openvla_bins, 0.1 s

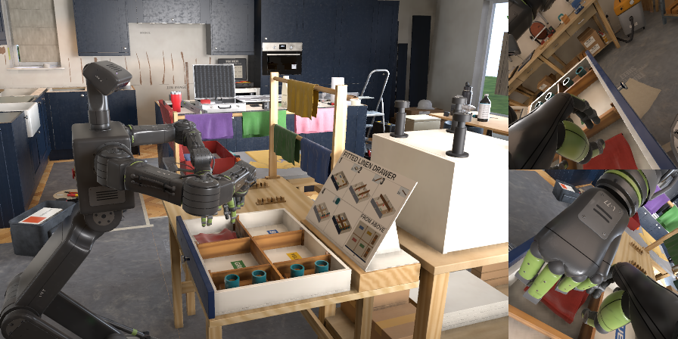R -81 167 1545, 0 95 30, -31 -29 91, 24, tips 15 27 124, 24 66 125, 6 66 125, -10 40 66, -21 39 60. L -169 174 1519, 0 96 27, -31 -25 92, 24, tips 15 -27 124, 23 -67 125, 6 -67 125, -10 -40 66, -22 -39 59. Base. Camera 717, 0 -96 -28

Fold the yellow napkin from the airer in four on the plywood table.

127 120 129 128 128 128 63 128 128 128 128 128 128 128 128 128 128 128 128 128 128 128 128 120 127 128 128 128 64 128 128 128 128 128 128 128 128 128 128 128 128 128 128 128 128 128 128
